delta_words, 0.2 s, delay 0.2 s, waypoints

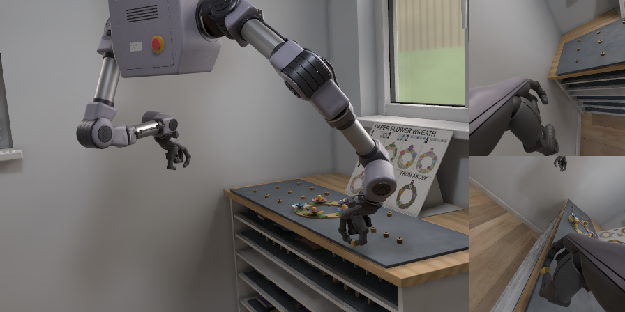R 289 496 1440, 0 100 0, -37 0 93, 1, tips 14 33 108, 22 56 110, 5 44 65, -12 41 57, -27 38 53. L -239 370 2083, 0 100 0, -49 0 -87, 23, tips 15 -20 108, 23 -73 109, 5 -43 74, -11 -40 66, -27 -37 59. Base. Camera 519, -1 16 99, 100 7 0

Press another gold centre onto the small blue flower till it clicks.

R left 11 up 36 away 53 tipaway 0 close 1t503512495i499488493m500501498r500501499l500501499 L near 1 cw 1 close 1t500500500i500500500m500500500r500500499l500500500 B500500499
